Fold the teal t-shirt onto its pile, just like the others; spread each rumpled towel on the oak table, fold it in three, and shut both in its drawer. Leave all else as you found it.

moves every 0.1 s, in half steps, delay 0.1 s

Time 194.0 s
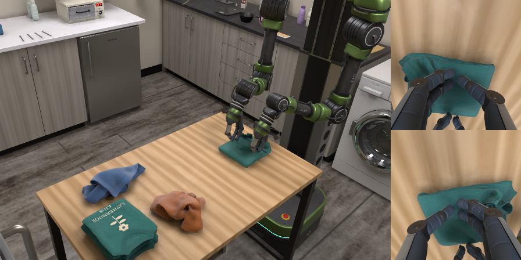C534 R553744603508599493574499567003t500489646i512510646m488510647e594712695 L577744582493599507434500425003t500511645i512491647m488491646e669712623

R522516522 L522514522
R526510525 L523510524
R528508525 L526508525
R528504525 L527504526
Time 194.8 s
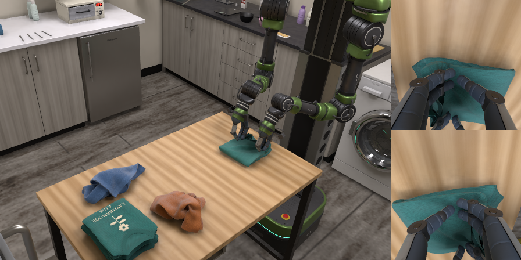C534 R560747611507599493574499567003t500489646i512510646m488510647e598712704 L584747589492599507434500425003t500511645i512491647m488491646e678712626

R527500524 L523500524
R526502525 L523502524
R525502523 L523502524
R525504523 L522504522
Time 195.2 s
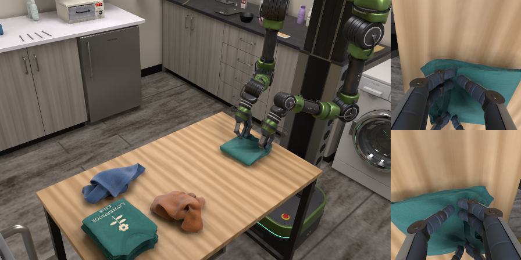C534 R564747614507599493574499567003t500489646i512510646m488510647e600712709 L587747593492599507434500425003t500511645i512491647m488491646e682712628

R524504521 L521504520
R521504520 L518504520
R517504518 L517504518
R514504513 L515504514
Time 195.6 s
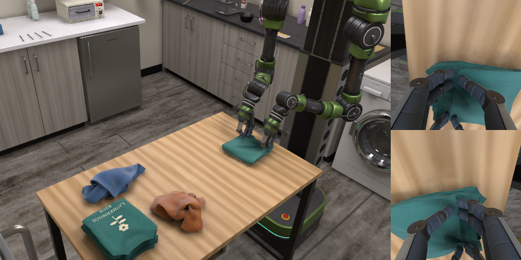C534 R568748617507599493574499567003t500489646i512510646m488510647e601712713 L590748596492599507434500425003t500511645i512491647m488491646e686712629

R511502512 L510502510
R508502507
R505500504 L505500504t500501500
hold
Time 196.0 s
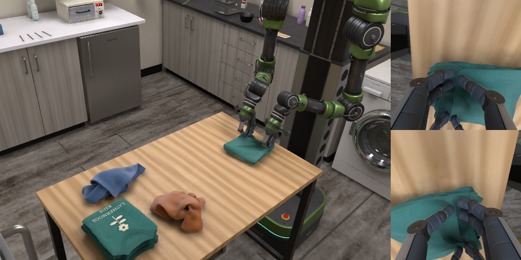C534 R569749619508599493574499567003t500489646i512510646m488510647e601712716 L592749598492599507434500425003t500511645i512491647m488491646e689711629

hold
hold
Lt500499500
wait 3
R501502502 L501502502
R501506502 L501508502
R501512502 L501512502
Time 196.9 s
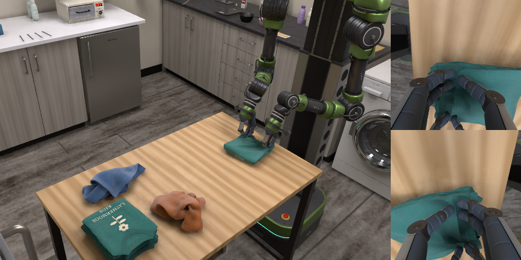C534 R569749619508599493574499567003t500489646i512510646m488510647e601712716 L592749598492599507434500425004t500511645i512491647m488491646e689711629

R503514501 L501514502
R503514501 L501514502i500499500
R503510501 L501512502
R501508502 Lm500499500
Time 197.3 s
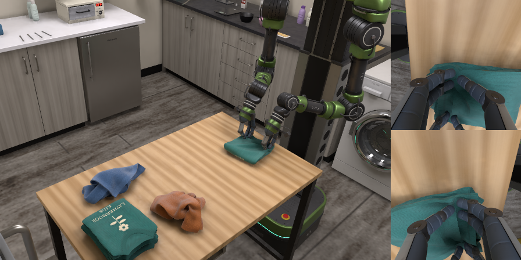C534 R570751619508599493574499567003t500489646i512510646m488510647e601712716 L592751598492599507434500425003t500511645i512491646m488491646e689711629

R501508502 L501502502
R501508502
L501502502
Li500498501
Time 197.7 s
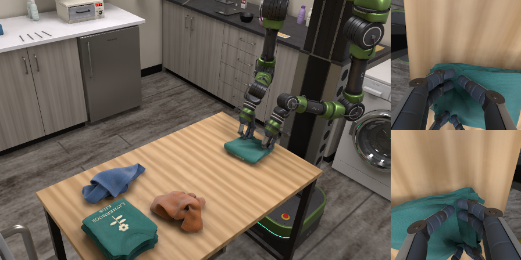C534 R570752619507599493574499567003t500489646i512510646m488510647e601712716 L592751598492599507434500425003t500511645i512491646m488491646e689711629

Rm500501500
Lm500498501
Ri500501501 Lt500500501
hold
Rt500499500
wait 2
R501496502t500494500i500506501m500506500 L501496502t500505499i500493500m500493501
R502488503t500484500i500517501m500517500 L503488501t500515499i500483500m500483501
R503478505t500476499i500524500m500524499 L504478502t500523498i500475499m500475500
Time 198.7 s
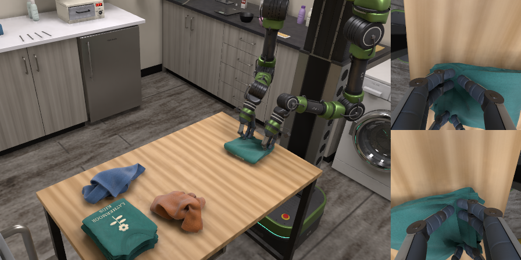C534 R570752619507599493574499567005t500488645i512510646m488510646e601712716 L592751598492599507434500425005t500511646i512490646m488490646e689711629

R503468505t500477498i500524499m500521499 L503470501t500523498i500476499m500476499
R499462503t500484499i500516499m500508500 L502464499t500514499i500481499m500491499
R496458498t500499501i500502500m500499501 L499460494t500501501i500498501m500501500
R490458490500496500500t500510500i500490499m500493500 L495462487t500490500i500509500m500509499
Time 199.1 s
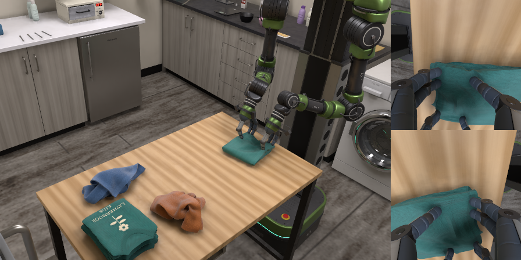C534 R570748619508599493574499567052t500464644i512534646m488532646e601712716 L592747598492599507434500425052t500535644i512465646m488466646e689711629

R486460483500494500500t500525495i500479496m500484496 L491462480500496500500t500477495i500521497m500518496
R476462474500490500500t500504500i500496500m500499500 L484464472502492499500t500499500i500501500m500502500
R471464466498486501500t500506499i500495500m500493499 L478464466502490499500t500499501i500501501m500501501
R465468460498484501500t500491503i500507502m500507502 L474468462500490500500t500509503i500495502m500493502
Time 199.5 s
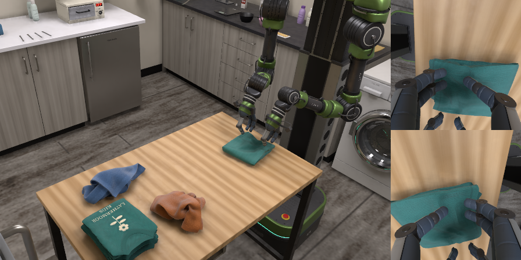C534 R568742617508599493572499569024t500480642i512521644m488521644e600712712 L591742595492599507435501424025t500520642i512477645m488479644e685712628

R460470454498484501500 L471470457500490500500m500496501
R457476449500484500500 L467476454500488500500
R456480447500484500500 L465480451500488500500
R455486445500486500500 L461486453
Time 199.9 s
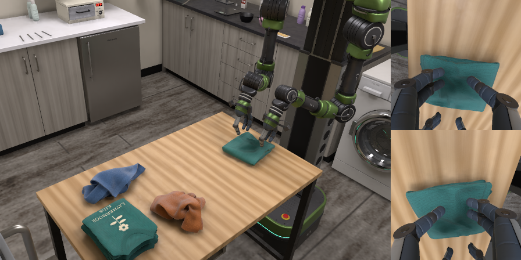C534 R561737610508599493566500575038t500472645i512527646m488527646e597712702 L586737588492599507439501421039t500528645i512472646m488473646e677712626

R454492448 L460492454500494500500
R454498448 L459498457
R455504450 L458502459
R457508453 L459508461
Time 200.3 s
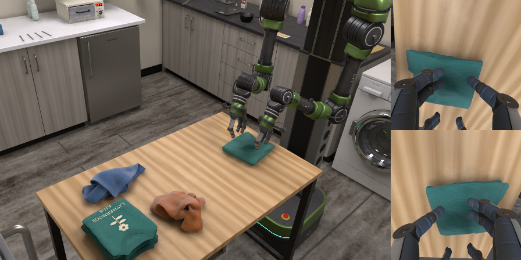C534 R554736601509599494561499579039t500471645i512528646m488528646e593712692 L580735581492599507443502418040t500529645i512472646m488472646e668712622

R461510456 L461510465
R467510463 L465510472
R474508471 L474508478
R486504483498500501500
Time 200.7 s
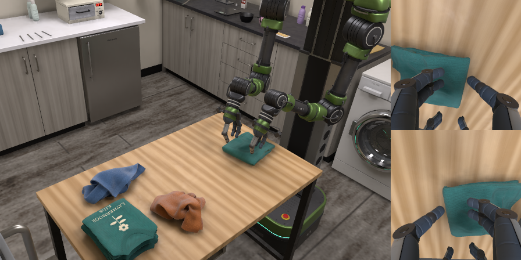C534 R547737594509599494561499579040t500471645i512528646m488528646e589710685 L573737575492599508443502418040t500529645i512472646m488472646e661711619

hold
R499500498
hold
hold
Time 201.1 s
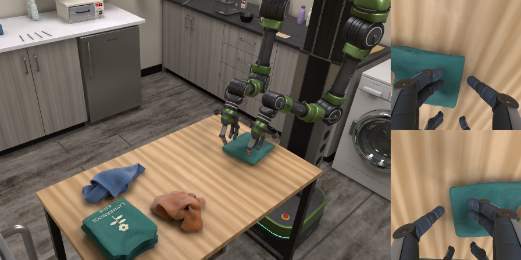C534 R545738591509599494561500579040t500471645i512528646m488528646e588709683 L571738573492599507443501418040t500529645i512472646m488472646e660711618

R497504499503500498500t500503500i500498500m500497500 L496504498502500496500t500498500i500503500m500502500
R496508498509500495500t500506499i500496500m500496500 L495510496508502493500t500494499i500504499m500504499
R495514496514502492500t500502500i500498500m500498500 L493514492510502490500t500498500i500503500m500502500
R495518496517502490500t500507498i500494499m500494499 L493518492514502488500t500493498i500505499m500506499
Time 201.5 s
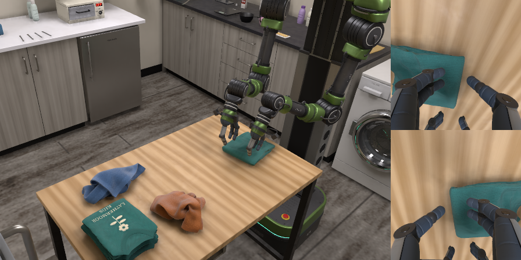C534 R545738591509599495561498579036t500473645i512526646m488526646e587709682 L571738573493599509443503418036t500527645i512474646m488474646e658711617

R494518494517502490500t500499501i500500501m500500501 L493520492514502488500t500501501i500499501m500499501
R495520496517500490500 L494520494515502487500i500500501m500500501
R495518496516500488500i500502501m500502501 L495520496515500487500
R498520497516502488500m500501500 L495520496515500487500m500499500
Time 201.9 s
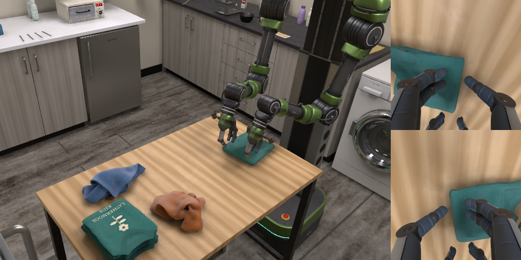C534 R544742590515599504561487578031t500475645i512524647m488524647e584707676 L570742572500599516442513419032t500525645i512475647m488476647e653709614

R499520498516502488500 L496520498514502488500
R500520500517502490500 L496520498514502488500
R500520500514500492500 L497520499
R501520502 L500522500507500496500
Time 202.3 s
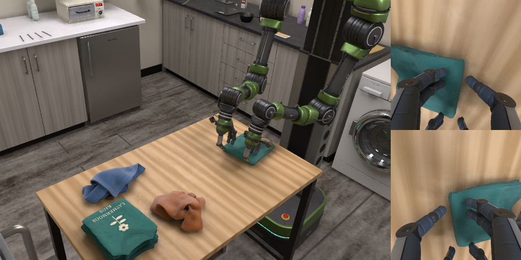C534 R544745590521597513561476576034t500474646i512525647m488525647e581705671 L569745571508597524443524421034t500526646i512475647m488475647e649707611

R502522503503500498500 L504522502503500498500
R503522505 L505520504
R503522505 L503522505
R503520505 L503520505
